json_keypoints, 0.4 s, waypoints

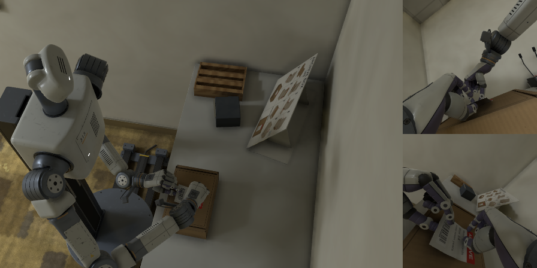R 474 18 100, 6 31 -95, 18 93 31, 4, tips 14 34 124, 15 62 125, 6 43 74, -10 40 66, -21 39 60. L 398 8 110, 91 -12 -40, -42 -13 -90, 7, tips 16 -31 124, 16 -62 125, 7 -44 74, -10 -40 66, -22 -39 60. Camera 687 -719 1793, -13 51 -85, 98 20 -3
{"right": {"points": [466.3, -18.7, 213.8, 471.6, 7.1, 96.2, 475.8, 29.2, 103.6], "thumb": [14.1, 33.8, 123.8], "index": [15.4, 61.5, 125.3], "middle": [6.3, 43.5, 74.2], "ring": [-9.7, 39.9, 66.2], "little": [-21.3, 39.0, 59.6]}, "left": {"points": [288.7, 22.8, 158.7, 392.0, 6.8, 98.3, 403.2, 10.2, 122.5], "thumb": [15.6, -31.0, 124.2], "index": [15.7, -62.1, 125.4], "middle": [6.6, -43.6, 74.3], "ring": [-10.0, -40.4, 65.9], "little": [-21.6, -38.7, 59.7]}}

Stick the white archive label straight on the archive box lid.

{"right": {"points": [466.6, -16.2, 207.1, 470.8, 7.2, 88.7, 475.6, 32.4, 97.0], "thumb": [15.3, 30.0, 124.8], "index": [15.0, 62.2, 125.4], "middle": [6.5, 43.4, 73.4], "ring": [-9.7, 39.9, 64.8], "little": [-21.0, 38.9, 58.9]}, "left": {"points": [265.1, 24.2, 161.2, 368.3, 8.1, 100.4, 379.7, 11.5, 125.1], "thumb": [15.4, -31.0, 124.3], "index": [15.6, -61.4, 125.4], "middle": [6.6, -43.4, 74.3], "little": [-21.3, -38.6, 59.8]}}
